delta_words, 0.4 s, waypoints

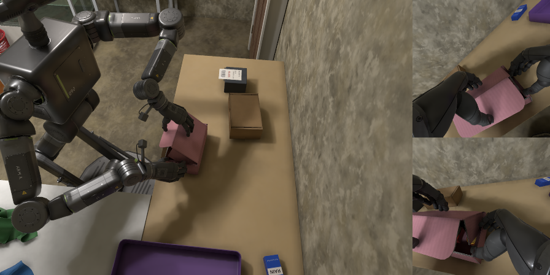R -115 967 579, 15 70 70, 97 5 -25, 51, tips 16 14 124, 21 79 126, 4 80 125, -13 80 122, -27 82 109. L -106 903 683, -2 100 1, -98 -2 19, 78, tips 15 -1 124, 21 -94 125, 4 -93 125, -12 -95 121, -27 -95 107. Base. Camera 1053, 1 81 59, 100 -1 0

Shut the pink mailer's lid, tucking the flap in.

R left 3 down 13 tipnear 1 ccw 1 close 3t483502498i499498500m501502500r500500500l500501500 L right 16 down 24 near 3 tipnear 1 tipright 6 open 3t500501500i500499500m500500500r500500500l500500499 B500501500
